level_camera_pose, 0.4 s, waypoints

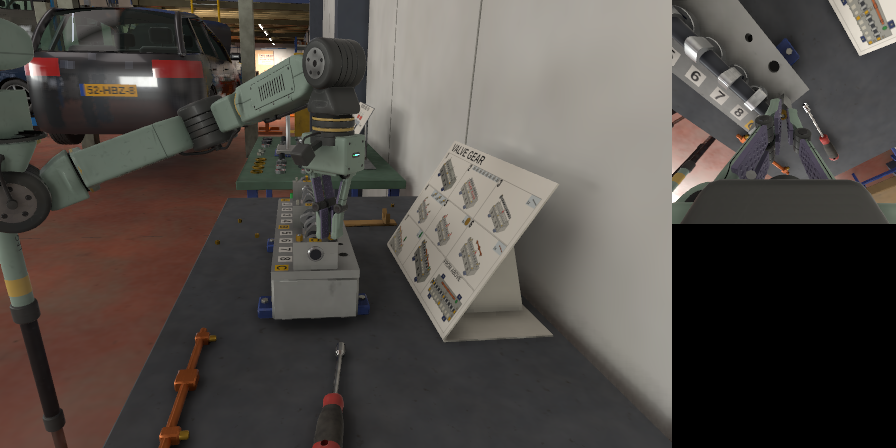R -2 237 670, 0 100 0, 80 -1 -60, 6. Base. Camera 418, 1 33 94, 100 -2 0
R499559418500600500580499440006 B500500500

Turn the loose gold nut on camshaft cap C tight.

R499559418500600500501500400000
